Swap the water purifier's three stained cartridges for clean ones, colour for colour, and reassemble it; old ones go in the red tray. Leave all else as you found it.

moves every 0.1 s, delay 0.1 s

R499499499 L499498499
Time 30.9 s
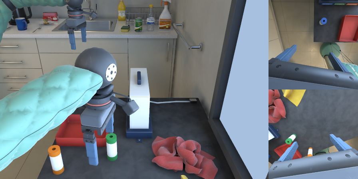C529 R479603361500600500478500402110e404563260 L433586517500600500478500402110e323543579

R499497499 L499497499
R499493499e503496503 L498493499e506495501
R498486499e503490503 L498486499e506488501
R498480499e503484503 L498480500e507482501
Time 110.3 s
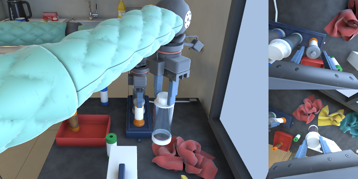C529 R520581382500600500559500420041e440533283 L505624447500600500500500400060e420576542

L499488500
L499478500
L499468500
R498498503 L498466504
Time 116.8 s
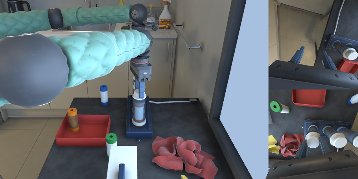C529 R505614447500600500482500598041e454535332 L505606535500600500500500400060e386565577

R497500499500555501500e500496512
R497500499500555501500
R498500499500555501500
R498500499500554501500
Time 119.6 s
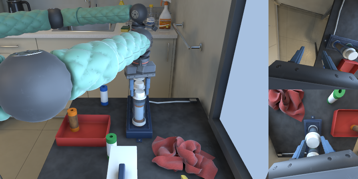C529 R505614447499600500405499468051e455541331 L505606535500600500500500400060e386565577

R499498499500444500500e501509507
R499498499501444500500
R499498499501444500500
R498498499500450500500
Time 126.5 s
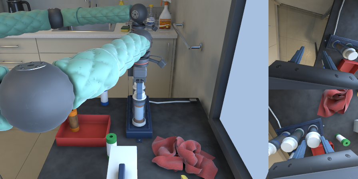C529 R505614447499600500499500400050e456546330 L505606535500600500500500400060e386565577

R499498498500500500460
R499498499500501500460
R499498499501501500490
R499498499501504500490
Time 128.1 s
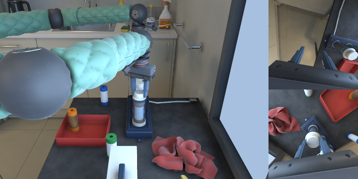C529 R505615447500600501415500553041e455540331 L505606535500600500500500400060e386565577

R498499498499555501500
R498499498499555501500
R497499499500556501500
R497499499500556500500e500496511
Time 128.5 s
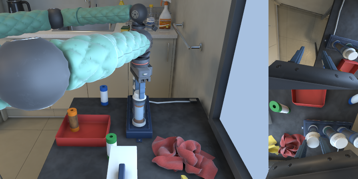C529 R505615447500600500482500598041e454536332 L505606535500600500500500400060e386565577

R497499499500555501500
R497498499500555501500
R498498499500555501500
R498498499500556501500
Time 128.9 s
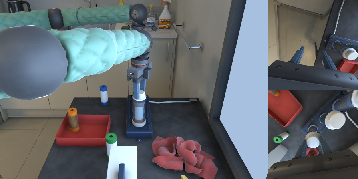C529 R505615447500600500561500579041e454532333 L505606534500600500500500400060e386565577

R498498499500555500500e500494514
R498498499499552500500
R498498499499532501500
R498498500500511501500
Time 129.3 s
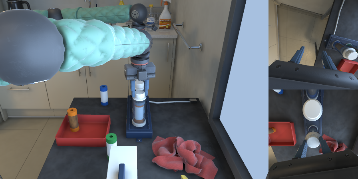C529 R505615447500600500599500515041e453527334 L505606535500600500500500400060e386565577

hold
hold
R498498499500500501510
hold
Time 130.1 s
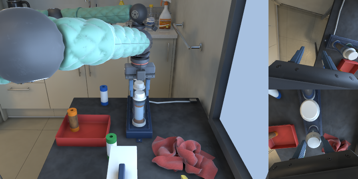C529 R504615447499600500599501513051e453526335 L505606535500600500500500400060e386565577

R499499499500450500500
R499498499501446500500
R499498499501445500500
R499499498500445500500e503515506
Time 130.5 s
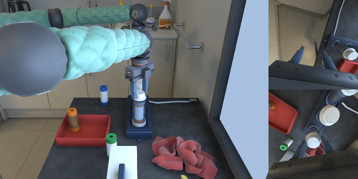C529 R505615447499600500565500576051e454531333 L505606535500600500500500400060e386565577

R499498498500445499500
R499498499500446500500
R499499499500444500500
R499499499501444500500
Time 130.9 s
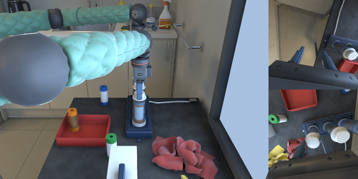C529 R504615447499600499488500599051e454535332 L505606535500600500500500400060e386565577

R499498498501445500500
R499498499500445500500e502512507
R499499500500445500500
R499499500500445500500
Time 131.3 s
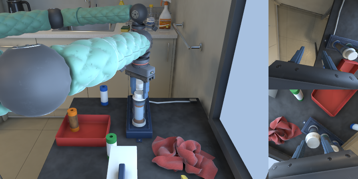C529 R505615447500600500418500557051e455539331 L505606534500600500500500400060e386565577

R499499499501444500500
R499498499501445500500
R499498498500446500500e502510509
R498498499500445500500
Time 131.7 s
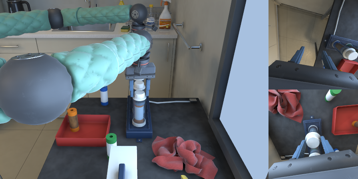C529 R505615447499600500403499477051e455543331 L505606535500600500500500400060e386565577

R498498499500445500500
R499499499500446500500
R500498499501446500500
R499498499501445500500e501508506
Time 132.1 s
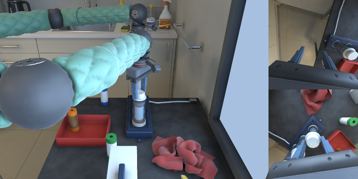C529 R504615447500600500452499412051e455545330 L505606535500600500500500400060e386565577

R499499499500458500500
R499498499500480500500
hold
hold
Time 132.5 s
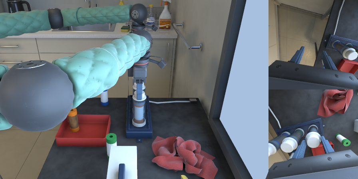C529 R505615447499600500499500400051e456546330 L505606535500600500500500400060e386565577

R499499499500500500460
R499499499500500500460
R499499499500500500460
R499498499500500500460
hold
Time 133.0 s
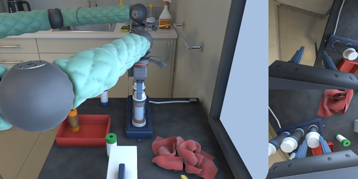C529 R505615447499600500499500400041e456546330 L505606535500600500500500400060e386565577

hold
R499498499500513500500
R499499499500535500500
R499499499500549500500
R499499499500555500500
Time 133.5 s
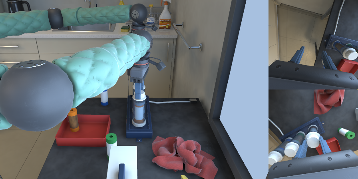C529 R505615447499600500465500406041e455546330 L505606535500600500500500400060e386565577

R499499499499555500500e500498509
R499499499499554500500
R498499498499554500500
R498499498499556500500
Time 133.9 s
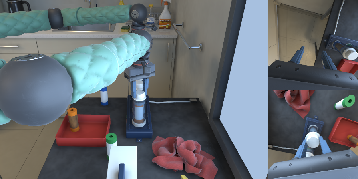C529 R505615447500600501407500462041e455543330 L505606535500600500500500400060e386565577

R498499498499556500500
R498499498499555500500e501499512
R498499499499554501500
R498499499500555501500
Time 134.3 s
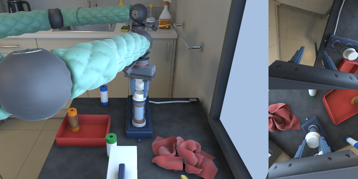C529 R505615447500600500410500544041e455541331 L505606535500600500500500400060e386565577

R498499499500555501500e501498512
R498499498500555501500
R498499499500556500500
R498499499500556501500
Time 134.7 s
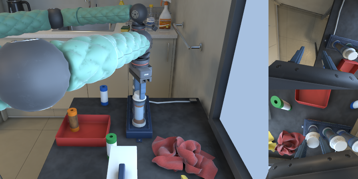C529 R505615447500600500472500596041e455537332 L505606535500600500500500400060e386565577

R498499499500556501500
R498499499500555501500e500497511
R498499499500555500500
R498499499500556500500
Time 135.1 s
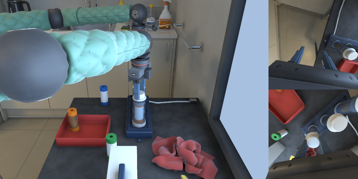C529 R505615447500600500553500585041e454533333 L505606534500600500500500400060e386565577

R498499499500555500500
R498499499500555500500
R498498499500543501500
R498498499500522501500
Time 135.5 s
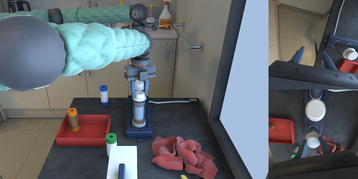C529 R505615447500600500597500522042e453529334 L505606535500600500500500400060e386565577

hold
hold
R498498498500502500513
hold
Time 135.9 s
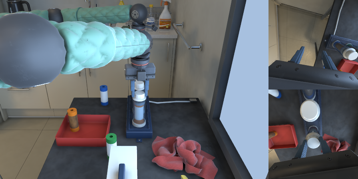C529 R505615447500600500599500512041e453528334 L505606535500600500500500400060e386565577

hold
R499498499
R500498499
R499493499
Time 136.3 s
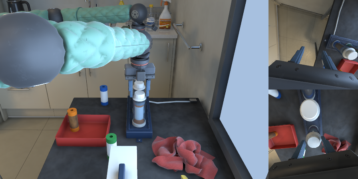C529 R504615447500600500599500511054e453528334 L505606534500600500500500400060e386565577

R499487500
R499481504
R499479510
R499483521500501500500
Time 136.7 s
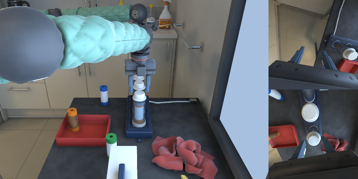C529 R504610449499600500599501510054e453526335 L505606534500600500500500400060e386565577

R499491531500502500500e502504541
R499497538e501508547
R500498538500502499500e501512547
R499500528
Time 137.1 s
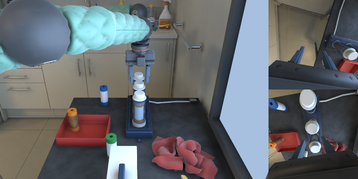C529 R505607463499600500600501508054e453524347 L505606535500600500500500400060e386565577

R498500515
R499500505
hold
hold
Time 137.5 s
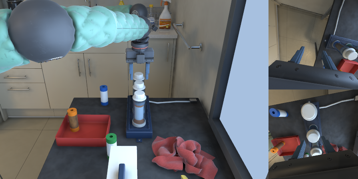C529 R505607470500600500600500507054e452526355 L505606534500600500500500400060e386565577

hold
hold
hold
hold
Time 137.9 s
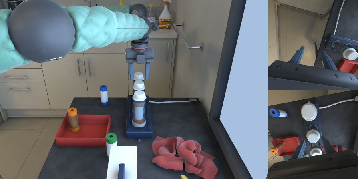C529 R505608470500600500600500507054e452526356 L505606535500600500500500400060e386565577

hold
R499498499
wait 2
R499502499
R499507498
R499512498
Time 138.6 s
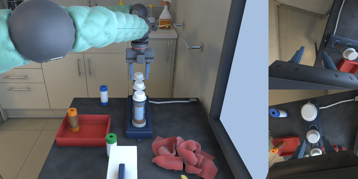C529 R505608470500600500600500507054e452526356 L505606535500600500500500400060e386565577

R499515499
R498513499
R499508499
R499503498
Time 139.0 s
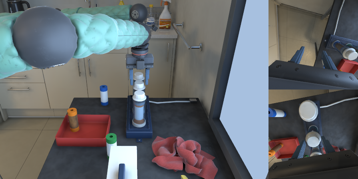C529 R505614470500600500600500507054e453530356 L505606535500600500500500400060e386565577

hold
hold
R499498499500500500460
R499498499500500500460
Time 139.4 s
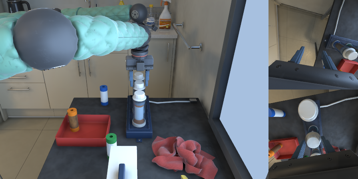C529 R505616470500600500600500507054e453530356 L505606535500600500500500400060e386565577

R499499499500500500460
R499499499500500500460
R499499499500497500500
R499499499500477500500
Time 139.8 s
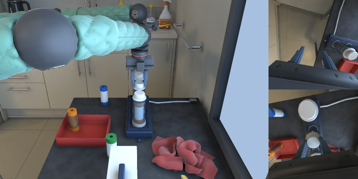C529 R505616470500600500600500508041e453530356 L505606535500600500500500400060e386565577

R499498499500456500500
R499498499500447500500
R499498499500443500500
R499498499500445500500
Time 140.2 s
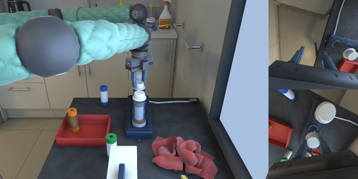C529 R505615470500600500575500566041e454533355 L505606535500600500500500400060e386565577

R499498499500446501500
R499498499500445501500
R499498499500444501500
R499498499500445501500
